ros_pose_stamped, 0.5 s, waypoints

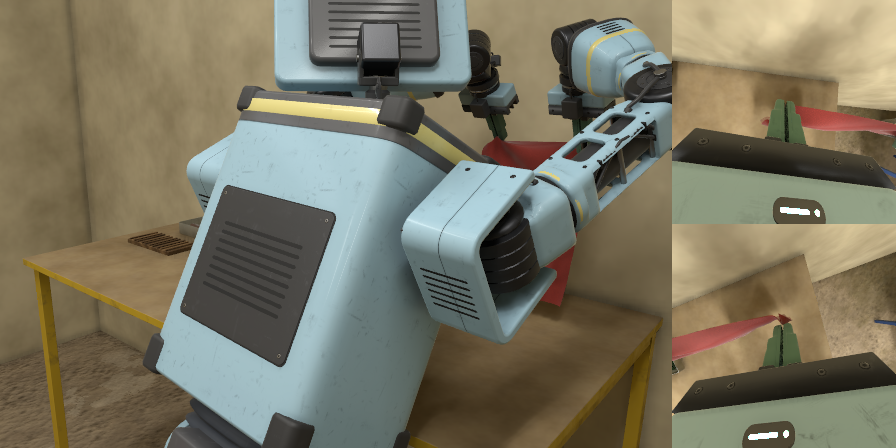R 602 -101 1197, 34 -1 -94, -1 -100 0, 2. L 617 99 1203, 57 -1 -82, 0 -100 1, 2. Base. Camera -606 -666 1366, 67 70 -26, 73 -69 1
right_pose: {position: {x: 0.6022, y: -0.1006, z: 1.1969}, orientation: {x: 0.985, y: -0.003, z: 0.174, w: 0.003}}
right_gripper: {position: 0.0015}
left_pose: {position: {x: 0.6167, y: 0.0992, z: 1.2027}, orientation: {x: 0.954, y: 0.002, z: 0.298, w: 0.003}}
left_gripper: {position: 0.0021}
base: {forward: 0.0000, left: 0.0000, turn_left: 0.000}

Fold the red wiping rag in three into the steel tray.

right_pose: {position: {x: 0.6022, y: -0.1009, z: 1.1969}, orientation: {x: 0.985, y: -0.003, z: 0.174, w: 0.003}}
right_gripper: {position: 0.0000}
left_pose: {position: {x: 0.6166, y: 0.0995, z: 1.2027}, orientation: {x: 0.954, y: 0.003, z: 0.298, w: 0.003}}
left_gripper: {position: 0.0000}
base: {forward: -0.0001, left: 0.0063, turn_left: 0.000}
